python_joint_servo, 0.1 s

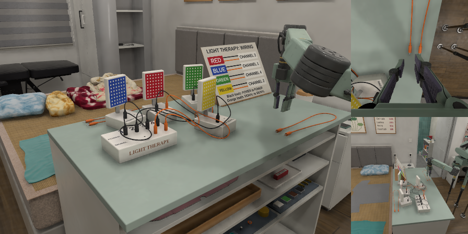R joints -60 107 77 111 71 98 32, 663 16 950, 0 4 -100, -100 -5 0, 26. Torso joints 617. Base. Camera 135 907 1272, 74 -57 -36, -61 -80 1
arm.servo_j([-1.040, 1.865, 1.340, 1.940, 1.237, 1.704, 0.566])
arm.gripper.move(0.026)
torso.move(0.617)
base.move(0.000, 0.000, 0.000)

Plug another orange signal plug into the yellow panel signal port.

arm.servo_j([-1.021, 1.854, 1.379, 1.971, 1.279, 1.689, 0.580])
